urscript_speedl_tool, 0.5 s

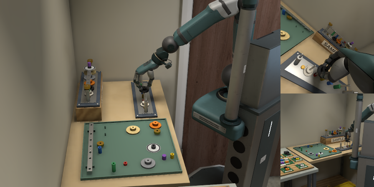R 19 748 1379, 0 100 0, -100 0 4, 15, tips 15 31 124, 24 60 125, 6 62 125. Base. Camera 1641, 0 49 87, 100 0 0

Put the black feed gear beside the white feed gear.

speedl(in_tool([0.000, -0.002, 0.088, 0.00, 0.00, 0.00]), a=5)
rq_move(254)
set_thumb([0.000, 0.000, 0.000])
set_index([0.000, 0.000, 0.000])
set_middle([0.000, 0.000, 0.000])
set_base([0.000, 0.000, 0.000])
